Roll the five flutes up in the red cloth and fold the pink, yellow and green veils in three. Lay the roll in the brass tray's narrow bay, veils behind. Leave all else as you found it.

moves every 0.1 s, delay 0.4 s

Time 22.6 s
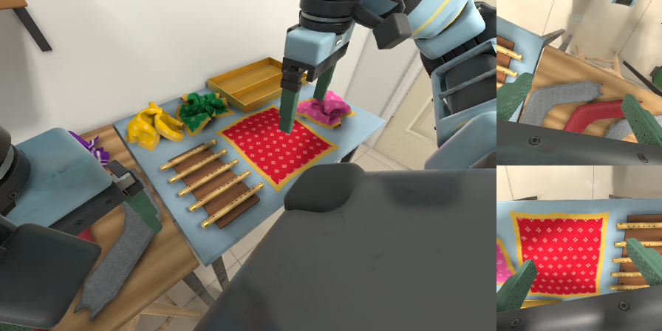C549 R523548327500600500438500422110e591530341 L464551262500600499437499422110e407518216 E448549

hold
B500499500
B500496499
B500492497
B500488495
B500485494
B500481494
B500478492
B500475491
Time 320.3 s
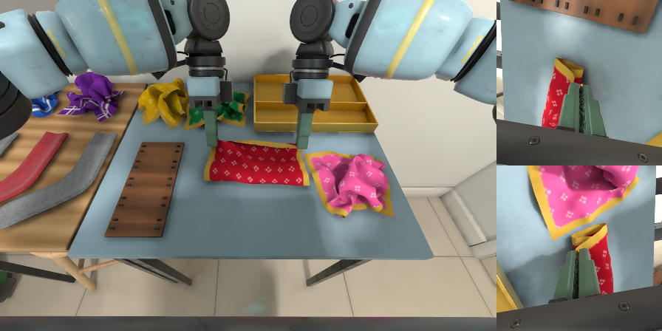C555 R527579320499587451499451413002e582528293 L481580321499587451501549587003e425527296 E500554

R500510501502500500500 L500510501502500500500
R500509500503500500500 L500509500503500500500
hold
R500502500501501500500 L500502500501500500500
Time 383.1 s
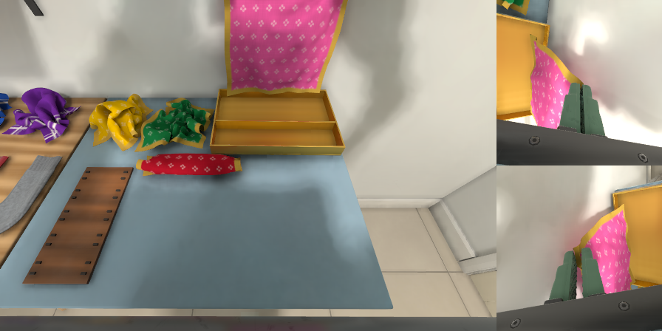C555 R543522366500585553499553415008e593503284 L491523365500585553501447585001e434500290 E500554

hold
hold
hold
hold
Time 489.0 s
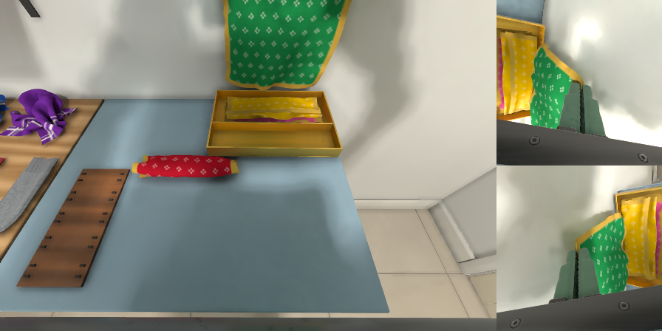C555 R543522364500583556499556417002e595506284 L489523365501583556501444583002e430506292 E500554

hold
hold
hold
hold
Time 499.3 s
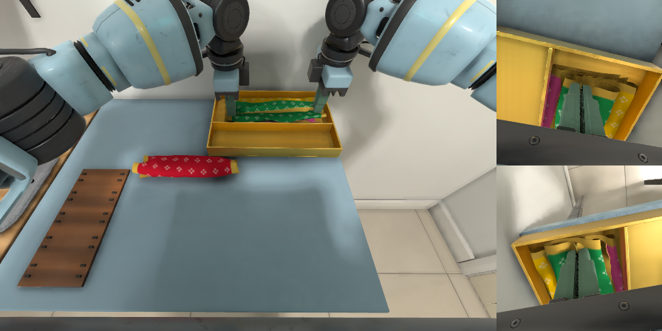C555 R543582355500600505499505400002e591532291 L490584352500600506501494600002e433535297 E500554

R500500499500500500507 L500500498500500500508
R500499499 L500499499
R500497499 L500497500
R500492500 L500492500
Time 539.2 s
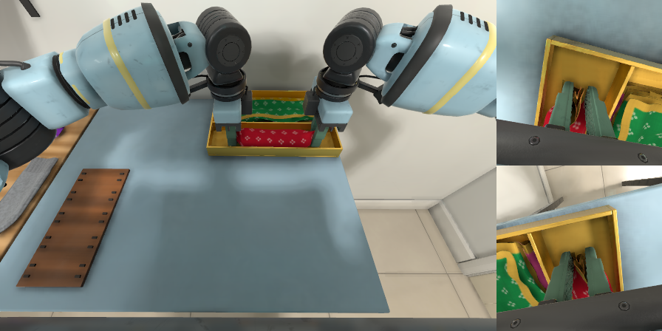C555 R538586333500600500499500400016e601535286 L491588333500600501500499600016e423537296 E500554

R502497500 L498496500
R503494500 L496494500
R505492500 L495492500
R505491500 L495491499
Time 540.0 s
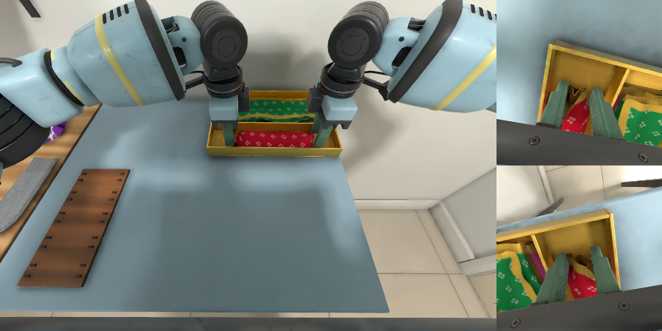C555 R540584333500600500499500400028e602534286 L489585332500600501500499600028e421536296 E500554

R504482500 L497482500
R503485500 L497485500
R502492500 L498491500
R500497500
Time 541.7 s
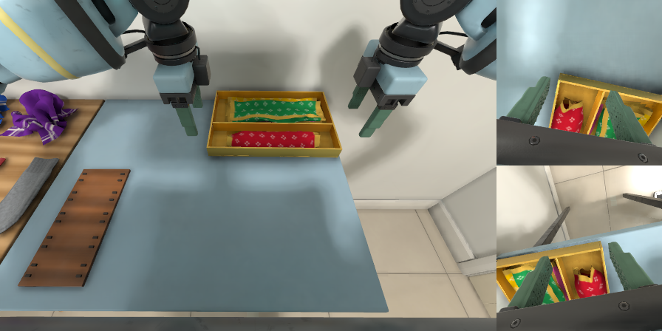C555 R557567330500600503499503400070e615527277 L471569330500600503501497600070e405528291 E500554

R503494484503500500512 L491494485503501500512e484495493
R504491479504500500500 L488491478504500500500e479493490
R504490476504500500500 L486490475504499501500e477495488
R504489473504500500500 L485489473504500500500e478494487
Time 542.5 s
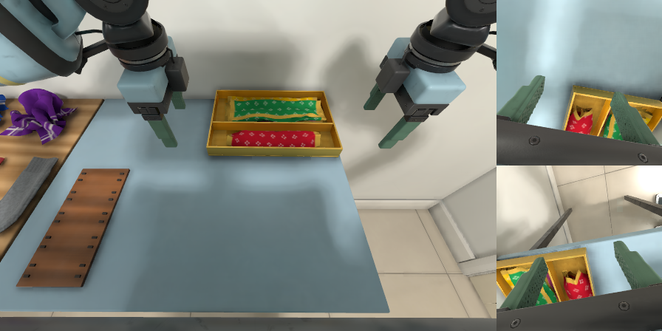C555 R559563320500600510499510400082e621526271 L465564320500600509501491600082e397526287 E500554

R503493482502500500500e509494488 L490493482502500501500
R502496490 L495496490501500500500
hold
hold
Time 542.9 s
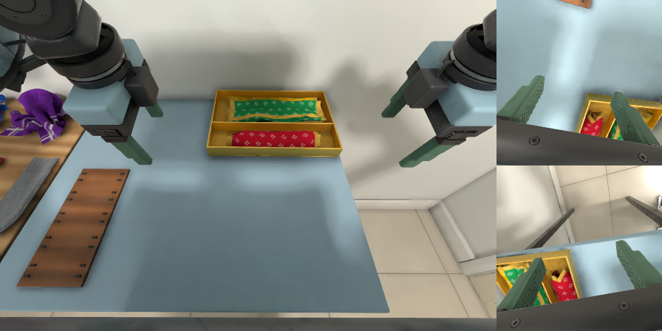C555 R562558307500599517499517401100e628524263 L458559307500599517501483599097e386523279 E500554

hold
hold
hold
hold
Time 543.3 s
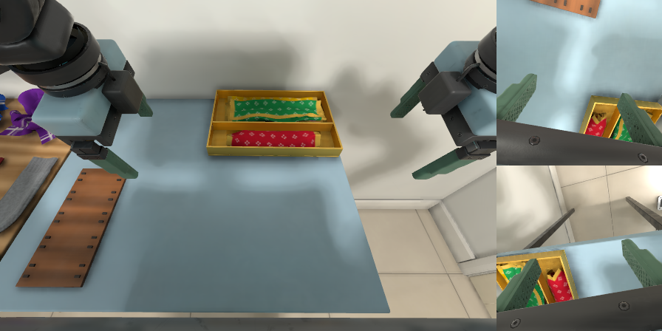C555 R562556305500598518499518402100e629522261 L457558304500598518501482598100e384523278 E500554

hold
hold
hold
hold
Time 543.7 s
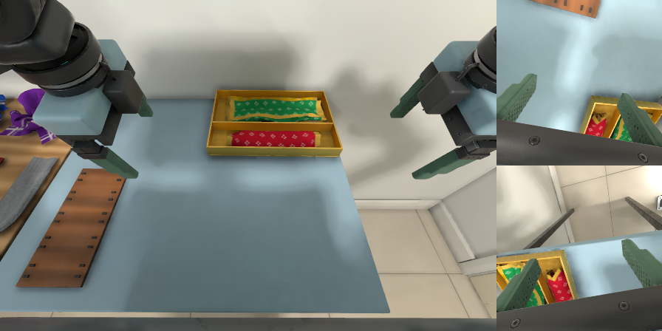C555 R562556305500598517499517402100e629522261 L457558304500598518501482598100e384523278 E500554

hold
hold
hold
hold
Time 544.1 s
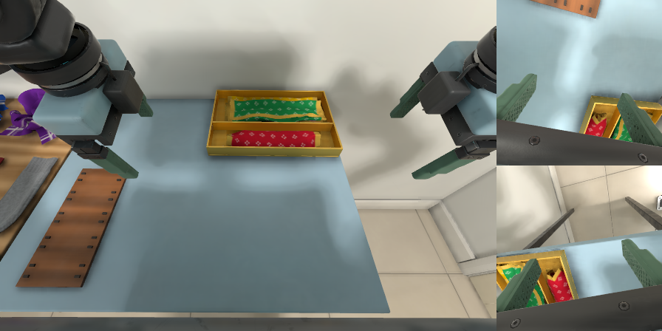C555 R562556305500598517499517402100e629522261 L457558304500598518501482598100e384523278 E500554

done
